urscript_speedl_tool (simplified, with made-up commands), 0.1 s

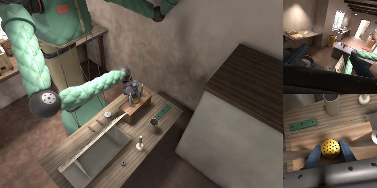R 23 942 750, 42 84 -35, -64 0 -77, 49. L 293 229 1036, -22 7 -97, -98 0 22, 110. Camera 1084, 5 76 65, 100 -6 0

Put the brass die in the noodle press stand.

right: speedl(in_tool([0.000, 0.000, 0.000, 0.00, 0.00, 0.00]), a=5)
right: rq_move(119)
left: speedl(in_tool([0.000, 0.000, 0.000, 0.00, 0.00, 0.00]), a=5)
left: rq_move(0)
